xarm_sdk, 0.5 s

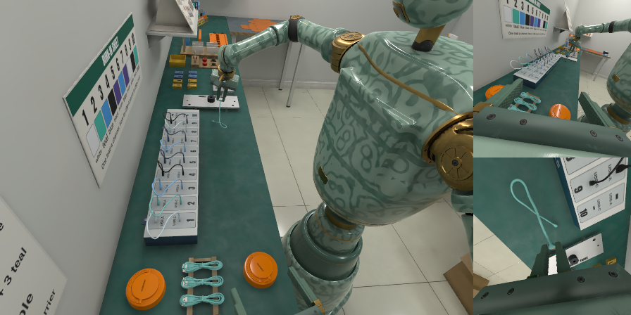R 403 -523 153, 9 -22 -97, 96 -25 14, 14. L 408 312 227, 22 -95 -20, -97 -23 -1, 110. Base. Camera 532 495 717, -17 -73 -66, -99 15 9
right.set_servo_cartesian([403.1, -522.9, 152.7, 171.5, 10.7, 74.0])
right.set_gripper_position(110)
left.set_servo_cartesian([408.5, 312.1, 227.2, -177.5, -78.2, -79.4])
left.set_gripper_position(850)
base.move(0.0, 0.0, 0.0)

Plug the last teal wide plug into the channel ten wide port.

right.set_servo_cartesian([416.2, -475.1, 257.9, 154.7, -6.7, 91.6])
right.set_gripper_position(0)
left.set_servo_cartesian([408.3, 312.2, 227.3, -177.4, -78.2, -79.4])
